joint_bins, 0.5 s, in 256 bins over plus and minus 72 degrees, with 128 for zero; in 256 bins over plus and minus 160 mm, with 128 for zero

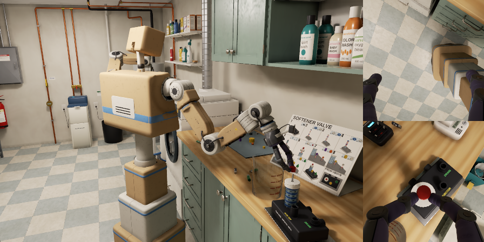R joints -2 36 85 101 12 -104 82, 36 -805 207, 2 -54 -84, -100 -4 0, 13, tips 0 -15 146, 0 15 146. L joints 132 48 -122 106 -84 26 -129, 365 367 276, 0 0 -100, 0 -100 0, 126, tips 0 75 146, 0 -74 147. Torso joints 617. Base. Camera -915 -1147 642, 71 66 -26, 68 -74 -2

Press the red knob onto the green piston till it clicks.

130 125 130 134 120 126 133 0 128 128 128 128 128 128 128 128 128 128 128 128 128 255 128 128 128 128 128 128 128 128 128 128
